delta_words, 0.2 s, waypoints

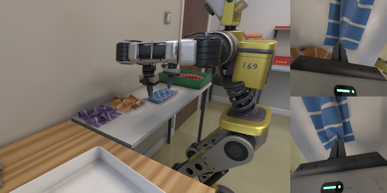R 173 366 1190, -11 98 -14, -79 0 62, 2. L 35 367 1014, 10 98 14, 79 1 -62, 2. Base. Camera 413, 0 35 94, 100 -1 0

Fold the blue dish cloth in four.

R left 1 down 4 near 1 tipaway 4 cw 1 tipleft 4 close 1 L left 2 down 3 away 2 tipaway 3 ccw 1 tipleft 4 close 2 B499500500
